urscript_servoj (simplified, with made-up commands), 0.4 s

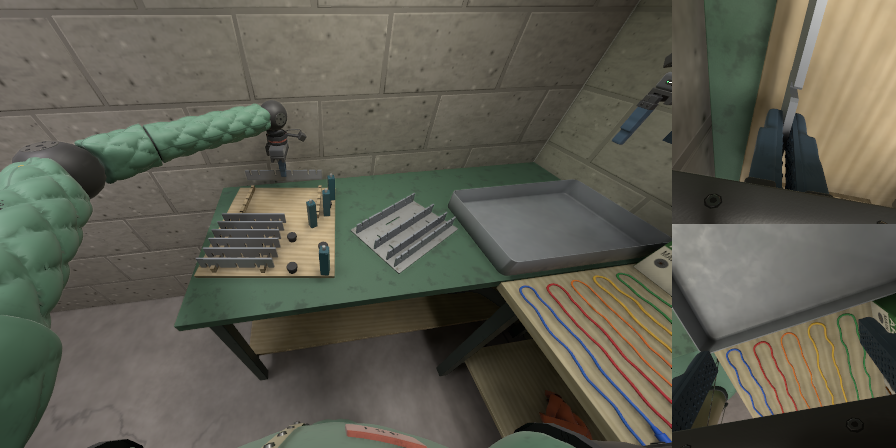R joints -3 108 9 97 108 -93 9, 624 -714 350, 0 0 -100, 0 -100 0, 110. L joints 88 34 -90 81 88 -87 -44, 917 171 100, 1 0 -100, -100 1 -1, 5. Torso joints 604. Base. Head -2 43. Camera 145 -6 567, 72 -2 -70, -3 -100 0
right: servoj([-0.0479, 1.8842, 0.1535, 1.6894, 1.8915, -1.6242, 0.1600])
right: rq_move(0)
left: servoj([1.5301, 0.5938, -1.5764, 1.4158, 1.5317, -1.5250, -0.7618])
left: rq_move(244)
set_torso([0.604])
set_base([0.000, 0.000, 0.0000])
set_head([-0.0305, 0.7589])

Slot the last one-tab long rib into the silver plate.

right: servoj([-0.0518, 1.8802, 0.1581, 1.6898, 1.8877, -1.6255, 0.1613])
left: servoj([1.5846, 0.5814, -1.5642, 1.4488, 1.5616, -1.5709, -0.6630])
left: rq_move(255)
set_torso([0.606])
